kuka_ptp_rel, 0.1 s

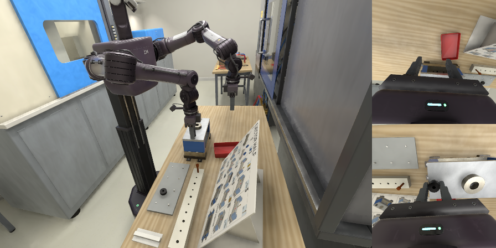R joints 97 27 -113 102 -69 2 -33, 447 -94 147, 0 0 -100, -29 96 0, 29. L joints 108 13 -120 69 -72 25 -21, 589 105 238, 0 0 -100, 25 -97 0, 62. Torso joints 857. Base. Camera 806 -739 624, -45 75 -49, 88 47 -10

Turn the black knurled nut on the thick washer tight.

R: PTP_REL {A1 0.18, A2 0.08, A3 0.00, A4 0.14, A5 0.01, A6 0.27, A7 11.98}
R: GRIP(23.1)
L: PTP_REL {A1 0.13, A2 0.01, A3 0.03, A4 0.02, A5 -0.10, A6 0.09, A7 -0.02}
SET_torso({t1 -1.2})
